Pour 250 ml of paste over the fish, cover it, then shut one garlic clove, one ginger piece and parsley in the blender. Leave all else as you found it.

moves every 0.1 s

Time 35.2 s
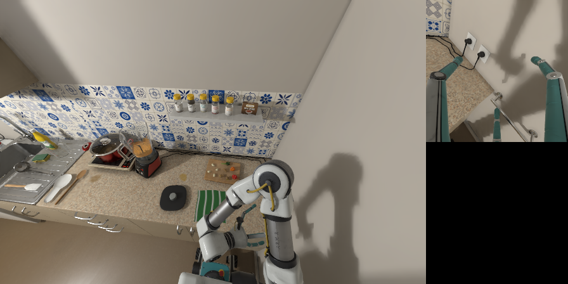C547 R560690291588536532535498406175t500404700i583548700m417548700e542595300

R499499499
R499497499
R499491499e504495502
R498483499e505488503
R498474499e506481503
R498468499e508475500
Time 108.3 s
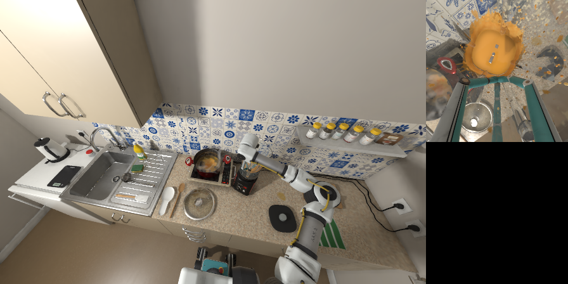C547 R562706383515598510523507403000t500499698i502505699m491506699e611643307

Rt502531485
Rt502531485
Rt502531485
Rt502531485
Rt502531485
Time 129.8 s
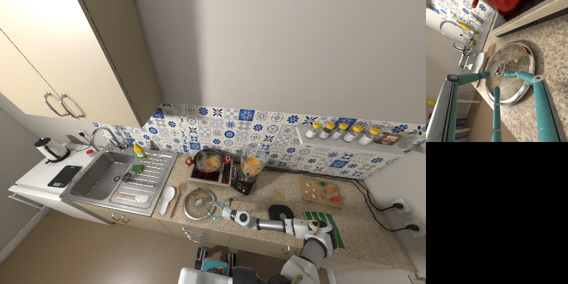C547 R494761341424547545541588476038t500475699i522513699m478513699e627692283

hold
hold
hold
hold
hold
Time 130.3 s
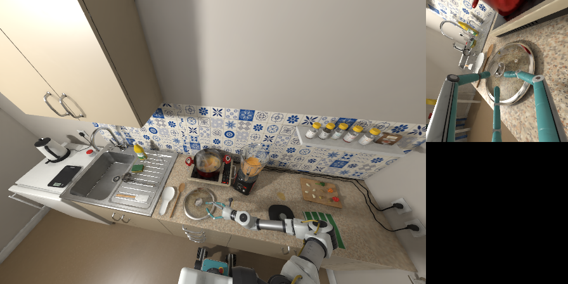C547 R494761341424547545541588476038t500475699i522513699m478513699e627692283

hold
hold
hold
hold
hold
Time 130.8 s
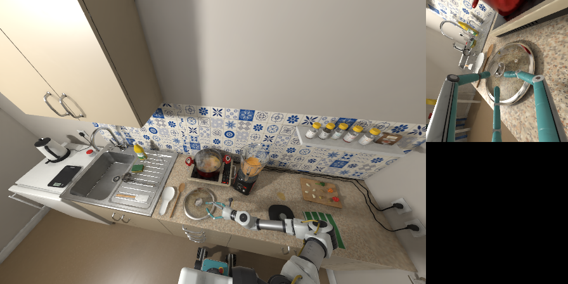C547 R494761341424547545541588476038t500475699i522513699m478513699e627692283

hold
hold
hold
hold
hold
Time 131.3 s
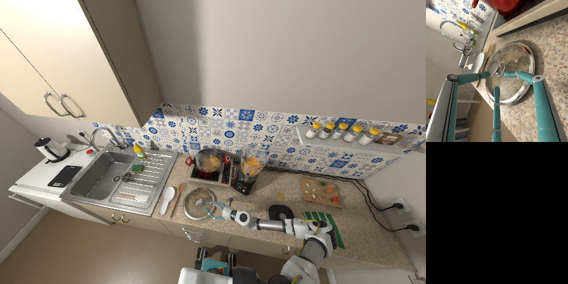C547 R494761341424547545541588476038t500475699i522513699m478513699e627692283

hold
hold
hold
hold
hold
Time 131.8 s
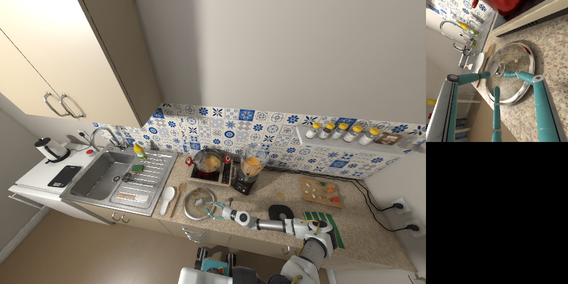C547 R494761341424547545541588476038t500475699i522513699m478513699e627692283

hold
hold
hold
hold
hold
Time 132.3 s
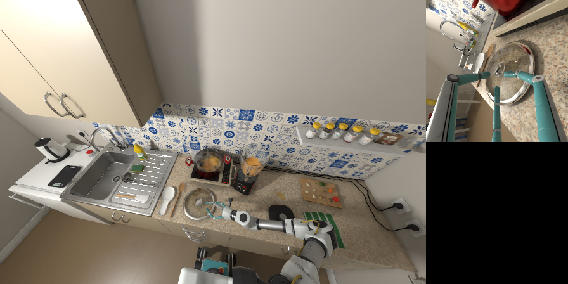C547 R494761341424547545541588476038t500475699i522513699m478513699e627692283

hold
hold
hold
hold
hold
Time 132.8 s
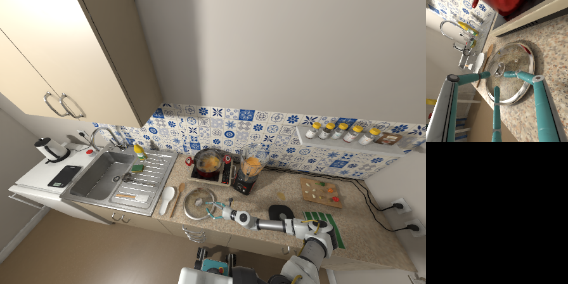C547 R494761341424547545541588476038t500475699i522513699m478513699e627692283

hold
hold
hold
hold
hold
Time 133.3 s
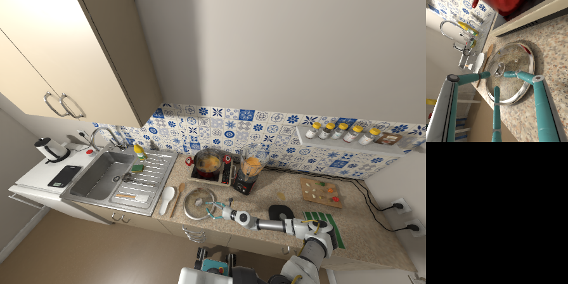C547 R494761341424547545541588476038t500475699i522513699m478513699e627692283

hold
hold
hold
hold
hold
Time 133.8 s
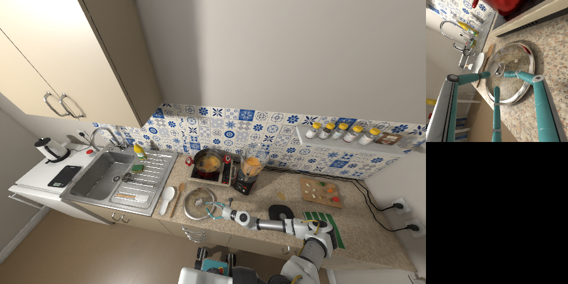C547 R494761341424547545541588476038t500475699i522513699m478513699e627692283

hold
hold
hold
hold
hold
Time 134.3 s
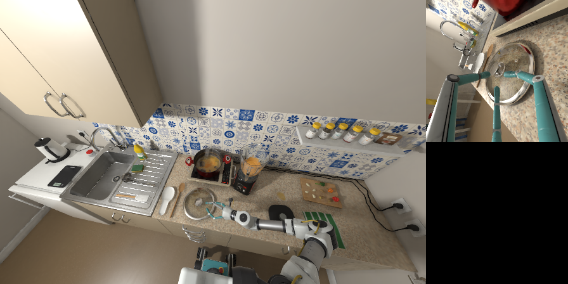C547 R494761341424547545541588476038t500475699i522513699m478513699e627692283

hold
hold
hold
hold
hold
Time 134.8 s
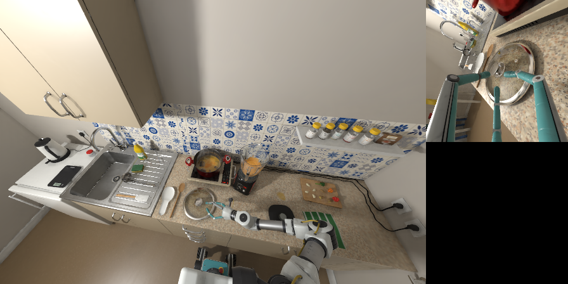C547 R494761341424547545541588476038t500475699i522513699m478513699e627692283

hold
hold
hold
hold
hold
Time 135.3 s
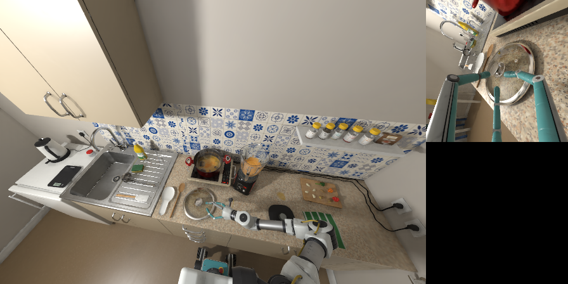C547 R494761341424547545541588476038t500475699i522513699m478513699e627692283

hold
hold
hold
hold
hold
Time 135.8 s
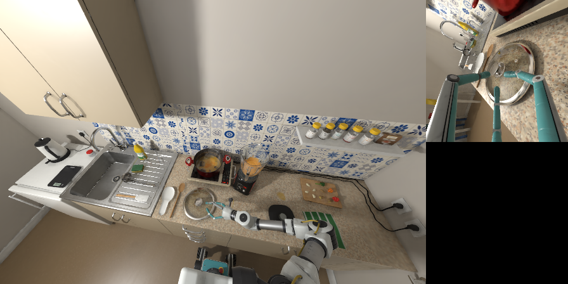C547 R494761341424547545541588476038t500475699i522513699m478513699e627692283

hold
hold
hold
hold
hold
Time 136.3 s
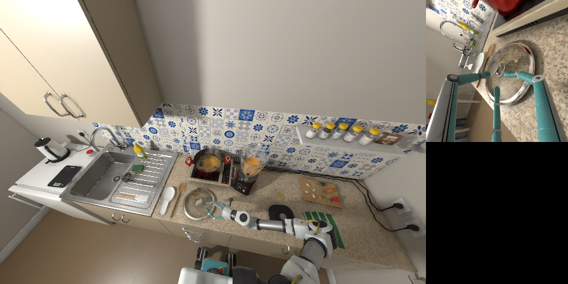C547 R494761341424547545541588476038t500475699i522513699m478513699e627692283

hold
hold
hold
hold
hold
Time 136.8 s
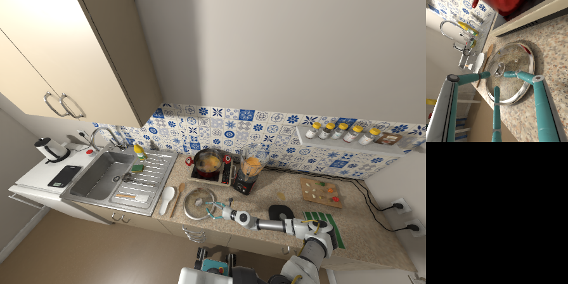C547 R494761341424547545541588476038t500475699i522513699m478513699e627692283

hold
hold
hold
hold
hold
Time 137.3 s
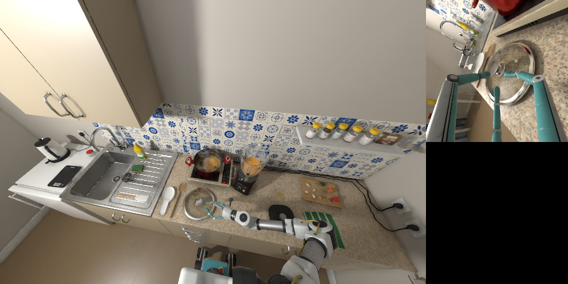C547 R494761341424547545541588476038t500475699i522513699m478513699e627692283

hold
hold
hold
hold
hold
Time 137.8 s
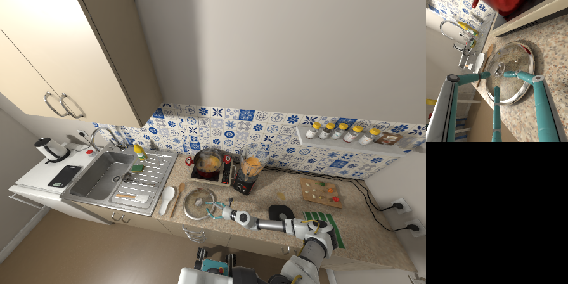C547 R494761341424547545541588476038t500475699i522513699m478513699e627692283

hold
hold
hold
hold
hold
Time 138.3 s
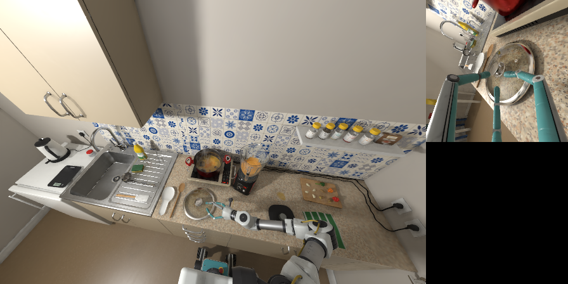C547 R494761341424547545541588476038t500475699i522513699m478513699e627692283

hold
hold
hold
hold
hold
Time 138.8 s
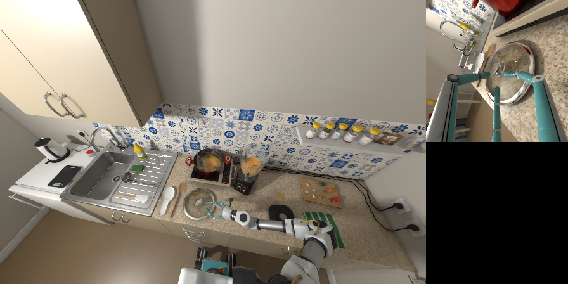C547 R494761341424547545541588476038t500475699i522513699m478513699e627692283

hold
hold
hold
hold
hold
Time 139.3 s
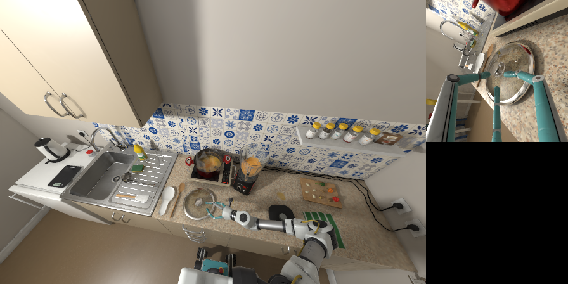C547 R494761341424547545541588476038t500475699i522513699m478513699e627692283

hold
hold
hold
hold
hold
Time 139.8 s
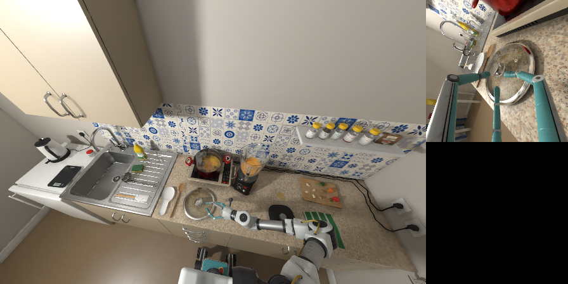C547 R494761341424547545541588476038t500475699i522513699m478513699e627692283

hold
hold
hold
hold
hold
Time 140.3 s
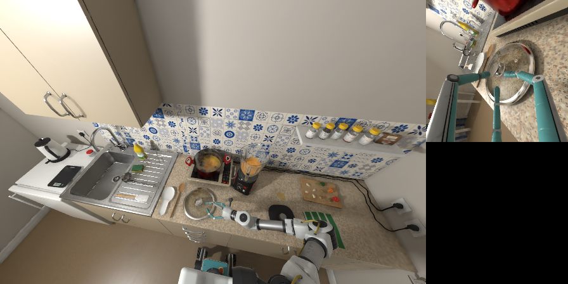C547 R494761341424547545541588476038t500475699i522513699m478513699e627692283

hold
hold
hold
hold
hold
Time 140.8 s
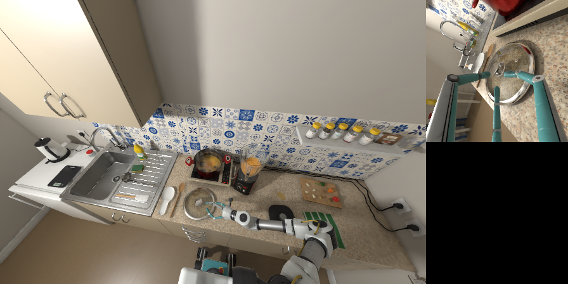C547 R494761341424547545541588476038t500475699i522513699m478513699e627692283

hold
hold
hold
hold
hold
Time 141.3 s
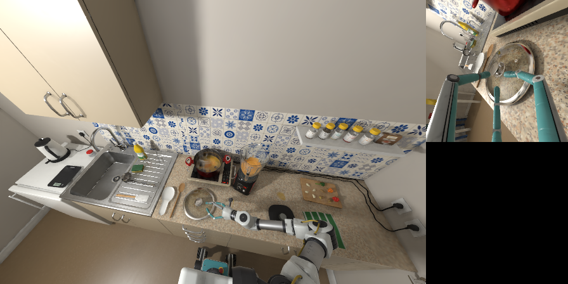C547 R494761341424547545541588476038t500475699i522513699m478513699e627692283

hold
hold
hold
hold
hold
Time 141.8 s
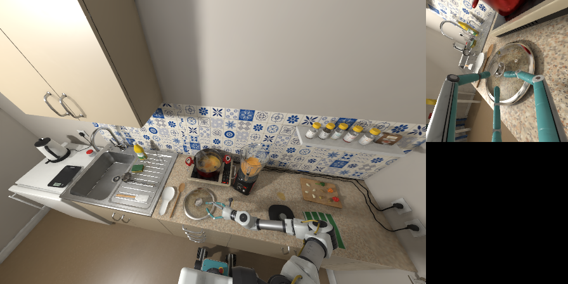C547 R494761341424547545541588476038t500475699i522513699m478513699e627692283

hold
hold
hold
hold
hold
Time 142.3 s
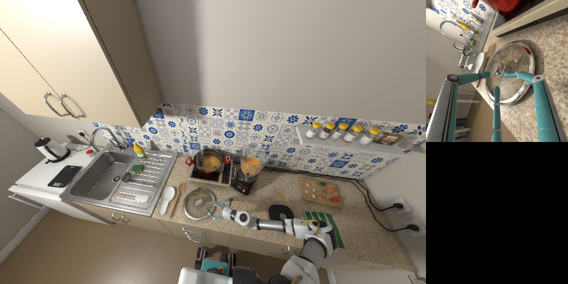C547 R494761341424547545541588476038t500475699i522513699m478513699e627692283

hold
hold
hold
hold
hold
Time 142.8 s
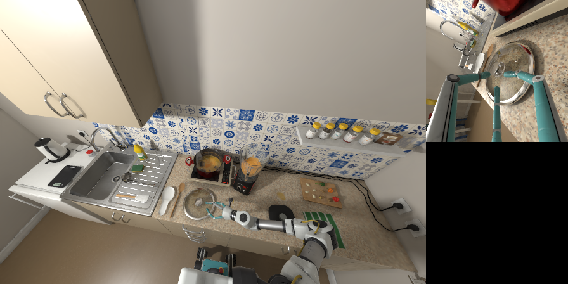C547 R494761341424547545541588476038t500475699i522513699m478513699e627692283

hold
hold
hold
hold
hold
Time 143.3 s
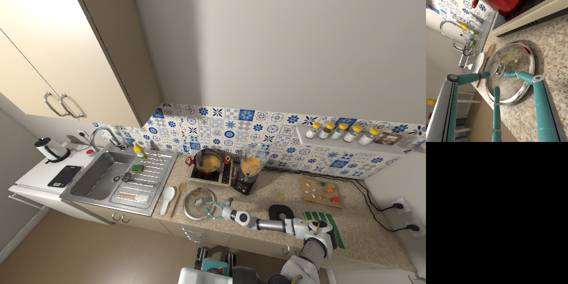C547 R494761341424547545541588476038t500475699i522513699m478513699e627692283

hold
hold
hold
hold
hold
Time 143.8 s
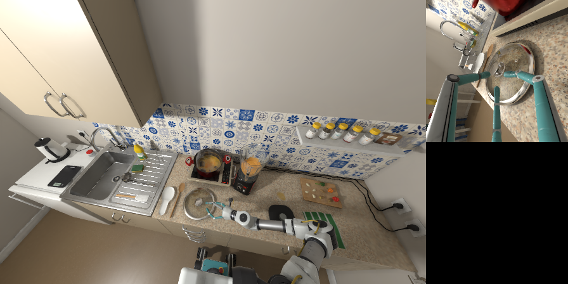C547 R494761341424547545541588476038t500475699i522513699m478513699e627692283

hold
hold
hold
hold
hold
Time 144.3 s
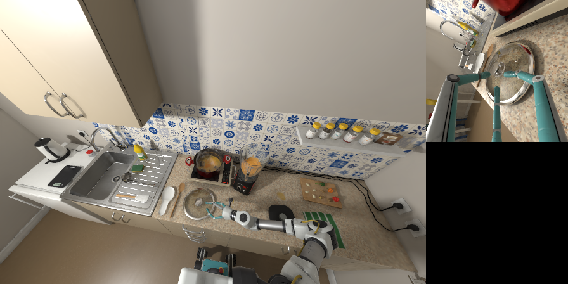C547 R494761341424547545541588476038t500475699i522513699m478513699e627692283

hold
hold
hold
hold
hold
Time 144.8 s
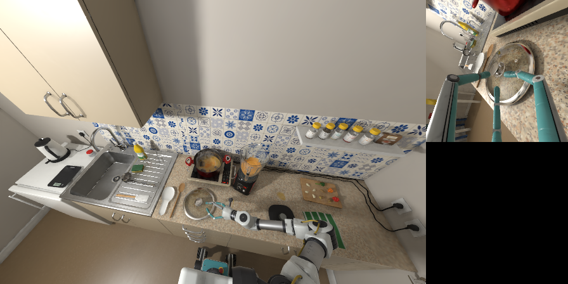C547 R494761341424547545541588476038t500475699i522513699m478513699e627692283

hold
hold
hold
hold
hold
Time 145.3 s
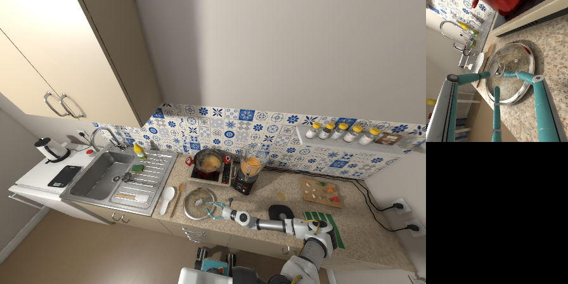C547 R494761341424547545541588476038t500475699i522513699m478513699e627692283

hold
hold
hold
hold
hold
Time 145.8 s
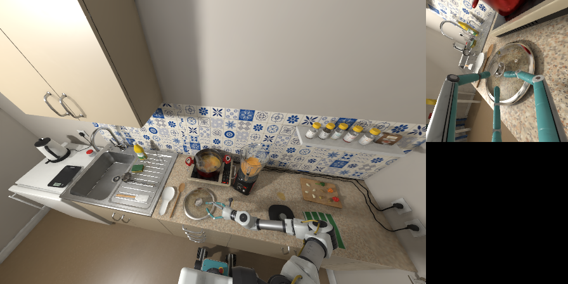C547 R494761341424547545541588476038t500475699i522513699m478513699e627692283

hold
hold
hold
hold
hold
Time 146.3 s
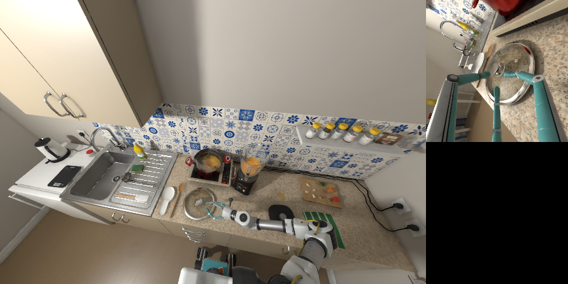C547 R494761341424547545541588476038t500475699i522513699m478513699e627692283

hold
hold
hold
hold
hold
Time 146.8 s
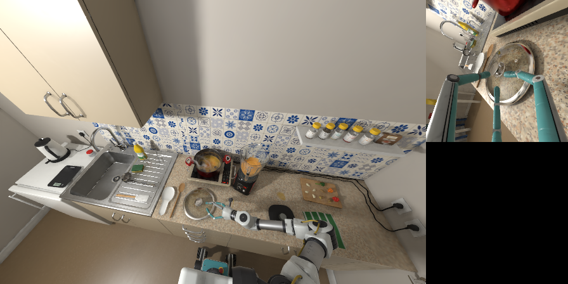C547 R494761341424547545541588476038t500475699i522513699m478513699e627692283

hold
hold
hold
hold
hold
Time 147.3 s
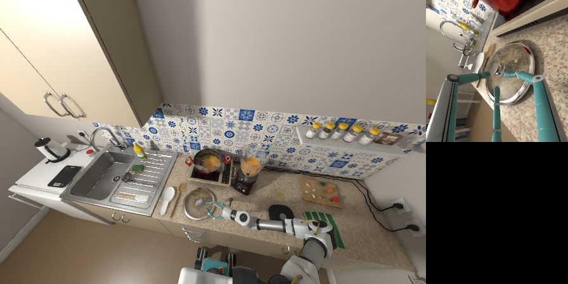C547 R494761341424547545541588476038t500475699i522513699m478513699e627692283

hold
hold
hold
hold
hold
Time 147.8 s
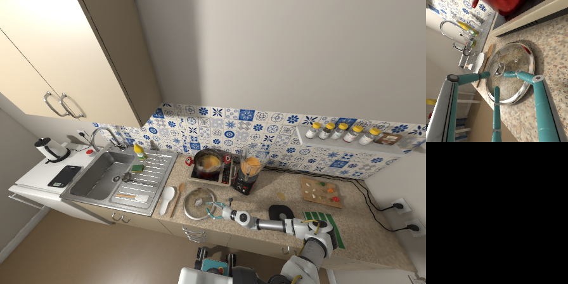C547 R494761341424547545541588476038t500475699i522513699m478513699e627692283

hold
hold
hold
hold
hold
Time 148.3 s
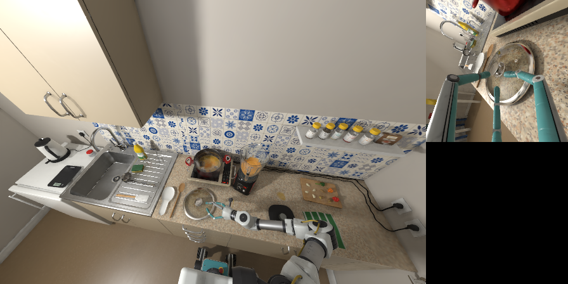C547 R494761341424547545541588476038t500475699i522513699m478513699e627692283

hold
hold
hold
hold
hold
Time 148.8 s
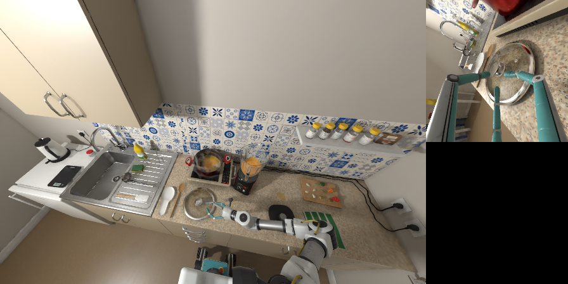C547 R494761341424547545541588476038t500475699i522513699m478513699e627692283

R492502503t500496500i504502500m497502500
R485505507t500490500i509505500m492505500
R476511513t500490500i509505500m491505500
R470514516
R468515518
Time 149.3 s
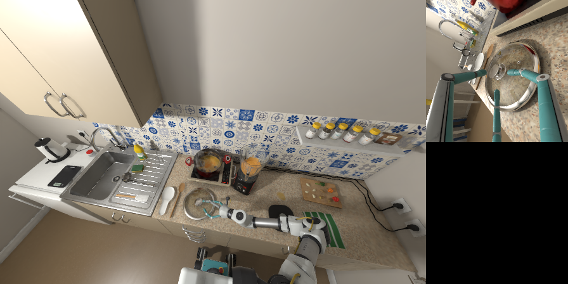C547 R489765344424547545540588476058t500464700i531518699m469518699e622695288

R468513517t500499500
R472510515
R475507512
R479504510
R482503509
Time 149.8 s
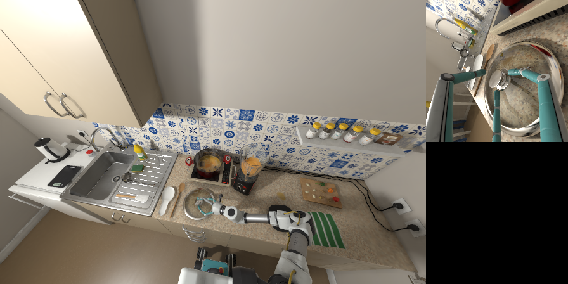C547 R478769350424547545540588477060t500464700i531518699m468518699e612700296

R487501506
hold
hold
hold
hold
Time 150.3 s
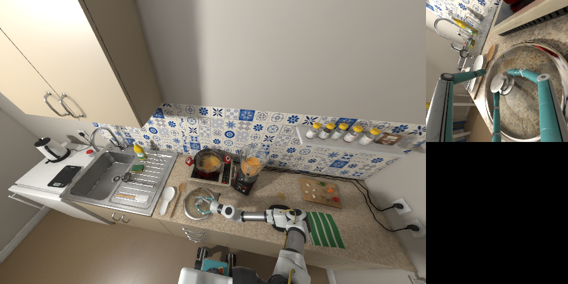C547 R475769352424547545541588476060t500464700i531518699m468517699e609700298

Rm501501500
hold
R499500499
Rm500502501
hold
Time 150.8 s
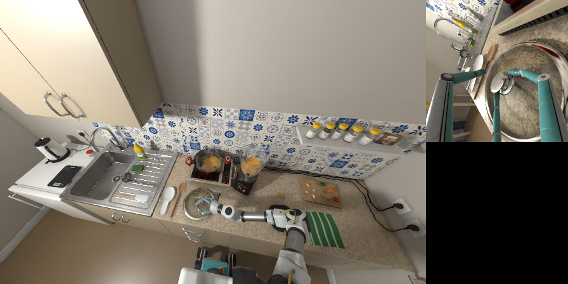C547 R475770352424547545540588476059t500464700i531518699m469517699e610700298

R499500500
hold
Rm500503500
hold
Rm501504500
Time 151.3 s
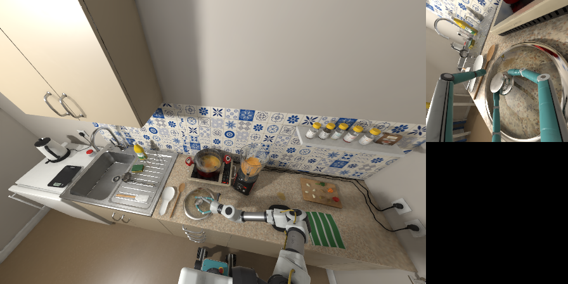C547 R475770352424547545540588476059t500464700i531518699m468517700e609701298

hold
Rm501505500
hold
hold
Rm501505500
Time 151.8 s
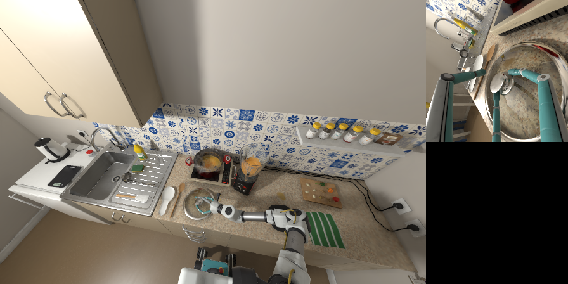C547 R475770352424547545540588476059t500464700i531518699m468517699e609701298

R499501499t500504500i496498500m504500500
R500503499t500510500i492495500m509496500
R500504499t500512500i490494500m511495500
Rt500512500i489495500m511496500
R499502500t500505500i495499500m499503500
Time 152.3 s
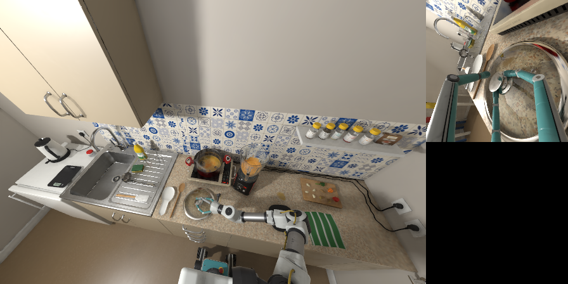C547 R475771352424547545540588476037t500477700i522511699m475511700e609702298

Rt500504500i495499500m498505500
R499498501t500502499i495500499m507500499
R499489499t500507497i490496497m514496497
R499476499t500511496i485493495m521493495
R498459500t500510497i483491494m521491494
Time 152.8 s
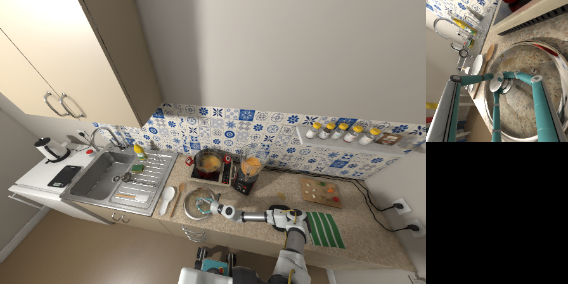C547 R476769352424547545541588476029t500486697i519511699m477512699e610700298

R498445499
R498436499
R499431499i483493494m517493495
R499427499t500499500
R500426499m516493495
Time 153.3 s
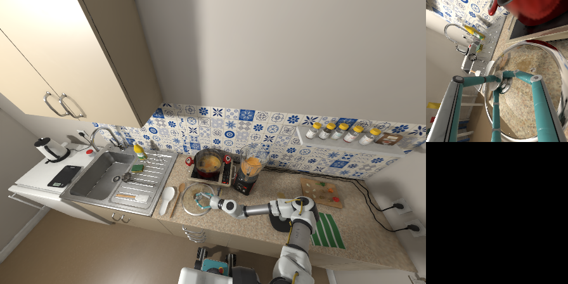C547 R476745352424547545540588476023t500491695i520509699m478510699e612677306

R500427502500501500500
R502432509500503500500t500501500m517493494
R504441524500507500500i483492494m518493494
R507454538500512500500
R510471552500515500500
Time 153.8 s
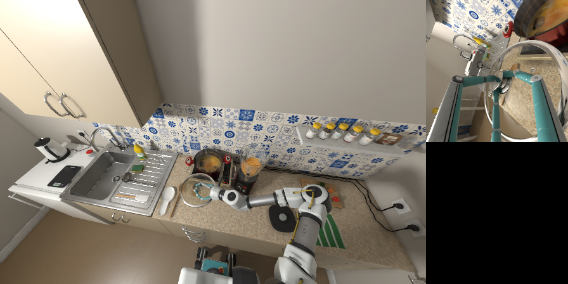C547 R477719359427547549539588474023t500491695i520509699m479509699e612652308

R512485559500518500500i482493494
R513493564501519500500
R513496565501519500500m517493495
R512497564501519500500
R512497564500519500500
